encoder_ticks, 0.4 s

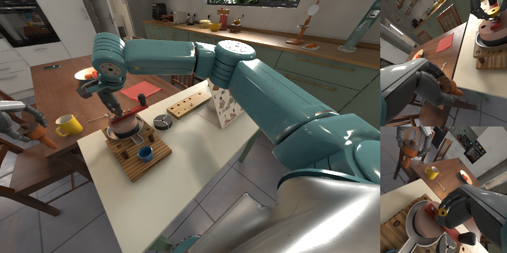R joints 108 22 -88 87 -112 72 -127, 610 -43 204, -1 0 -100, 96 27 -1, 23, tips 15 29 124, 21 65 125, 4 68 125. L joints 93 31 -61 65 76 -72 -6, 681 197 194, 0 0 -100, -82 57 0, 46, tips 15 -14 125, 21 -74 125, 4 -75 125. Torso joints 237. Base. Camera 163 -47 493, 57 -41 -71, -59 -81 0
3278,2296,1049,3037,775,2866,603,23,15,29,124,21,65,125,4,68,125,3101,2403,1349,2787,2914,1232,1984,46,15,-14,125,21,-74,125,4,-75,125,237,0,0,2048

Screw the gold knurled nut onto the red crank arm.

3309,2094,1000,2845,727,3195,1143,8,16,36,122,21,61,124,4,66,124,3101,2402,1349,2788,2914,1232,1985,31,17,-42,119,20,-57,121,4,-66,123,237,0,0,2048
